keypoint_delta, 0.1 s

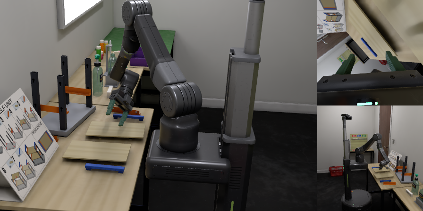R -165 769 1742, -25 54 -81, 60 74 31, 76. Base. Camera 1669, 1 37 93, 100 -3 0

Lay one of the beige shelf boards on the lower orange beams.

R520523484541476477495497495 B500500500
